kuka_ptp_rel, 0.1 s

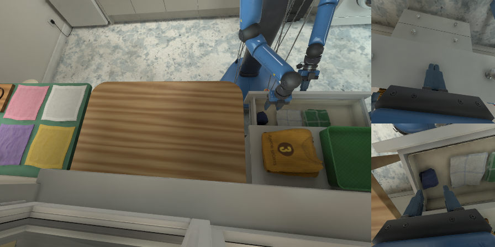R joints -29 9 90 -3 -94 28, 468 -16 155, 11 0 -99, -1 100 0, 50. L joints -9 -36 98 -20 -18 26, 315 204 61, 71 0 -71, 0 100 0, 1. Torso joints 673. Base. Camera 863 -350 1028, -31 -14 -94, -8 99 -12

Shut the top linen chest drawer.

L: PTP_REL {A1 -0.08, A2 0.04, A3 -0.05, A4 -0.16, A5 -0.02, A6 0.20}
L: GRIP(5.5)
